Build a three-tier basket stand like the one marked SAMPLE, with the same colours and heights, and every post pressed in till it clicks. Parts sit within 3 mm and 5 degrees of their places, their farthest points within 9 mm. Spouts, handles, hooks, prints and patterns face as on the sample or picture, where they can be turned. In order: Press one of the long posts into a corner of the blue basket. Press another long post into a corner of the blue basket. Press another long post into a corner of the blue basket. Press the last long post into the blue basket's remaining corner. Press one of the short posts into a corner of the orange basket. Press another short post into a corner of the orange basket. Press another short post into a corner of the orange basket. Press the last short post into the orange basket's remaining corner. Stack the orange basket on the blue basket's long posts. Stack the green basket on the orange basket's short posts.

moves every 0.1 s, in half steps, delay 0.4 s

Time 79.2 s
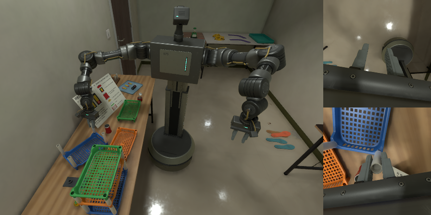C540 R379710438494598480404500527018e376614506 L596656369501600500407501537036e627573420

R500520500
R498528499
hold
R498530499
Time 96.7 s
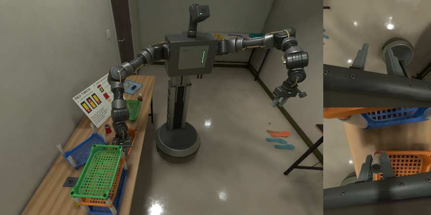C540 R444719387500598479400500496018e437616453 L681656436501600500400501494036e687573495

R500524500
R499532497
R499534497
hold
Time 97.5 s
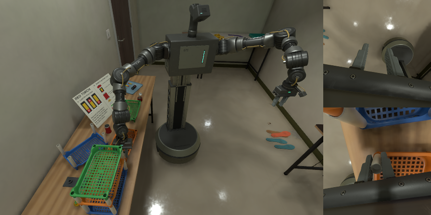C540 R444722387500598479400500497018e439620452 L682655437500600500400500494036e687573495

R497504501500500500518
R499500502
R500500500
hold
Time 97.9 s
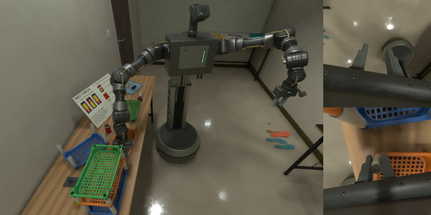C540 R444722387500598479400500497018e439620452 L682655437500600500400500494036e687573495

hold
hold
R500498500
R498486499
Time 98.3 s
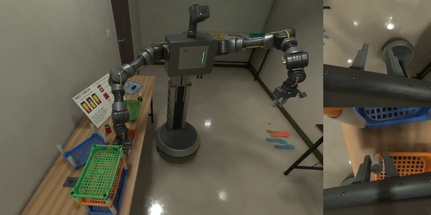C540 R444723387501598479400500496033e438619452 L681656435501600500400501494036e687573495

R500466500e492470504
R499440502
R503418503
R513404511
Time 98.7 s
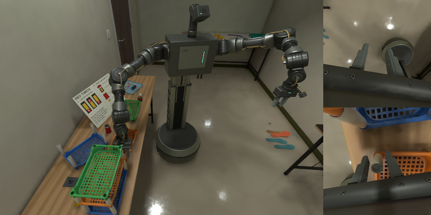C540 R445722387500598479400500496036e438619453 L682656436501600500400501494036e687573495

R531402520
R550414535
R568428545e487452515
R584440552
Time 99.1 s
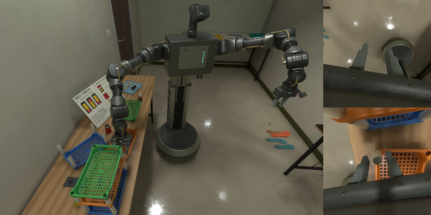C540 R444711387500598479400500496036e434611454 L682656436501600500400501494036e687573495

R589452556
R587460555
R578466552
R561474540
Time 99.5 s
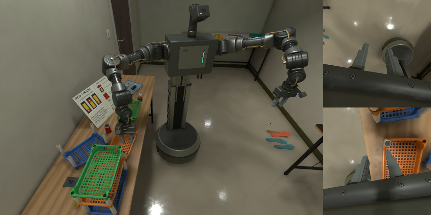C540 R454693393501598478400500496036e429600459 L681656436501600500400501494036e687573495

R540482525500500500500
R521492513
hold
hold
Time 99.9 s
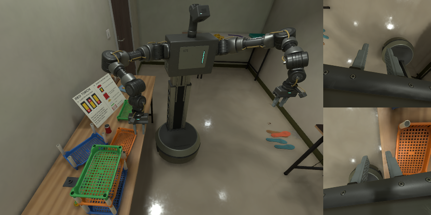C540 R472684404500598478400499497036e430595459 L682656436501600500400501494036e687573495

hold
B498500498
B494500491
B488500480
